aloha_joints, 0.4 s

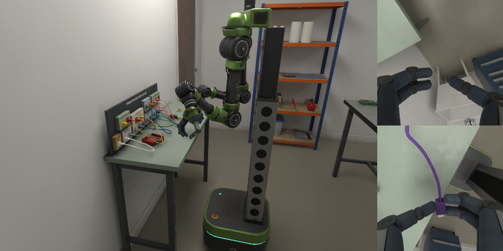R joints -45 -14 123 -6 -69 -161, 332 37 928, -5 10 -99, -88 -48 0, 10, tips 0 -14 128, 12 14 130, -12 14 130. L joints 43 -5 136 -53 -115 -99, 252 518 1052, 10 28 -95, -85 52 7, 26, tips 0 22 129, 12 -21 131, -12 -21 130. Torso joints 702. Base. Camera -28 1545 1544, 24 -90 -37, -97 -26 0
[0.756, -0.093, 2.369, -0.925, -2.008, -1.732, 0.20, 0.000, 0.022, 0.129, 0.012, -0.021, 0.131, -0.012, -0.021, 0.130, -0.786, -0.237, 2.150, -0.103, -1.209, -2.817, 0.08, 0.000, -0.014, 0.128, 0.012, 0.014, 0.130, -0.012, 0.014, 0.130, 0.702, 0.000, 0.000, 0.000]

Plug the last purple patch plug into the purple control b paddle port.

[0.756, -0.093, 2.369, -0.925, -2.008, -1.731, 0.20, 0.000, 0.021, 0.129, 0.012, -0.021, 0.131, -0.012, -0.021, 0.130, -0.715, -0.180, 2.255, -0.136, -1.384, -2.783, 0.00, 0.000, -0.008, 0.125, 0.012, 0.008, 0.127, -0.012, 0.008, 0.127, 0.702, 0.000, 0.000, 0.000]
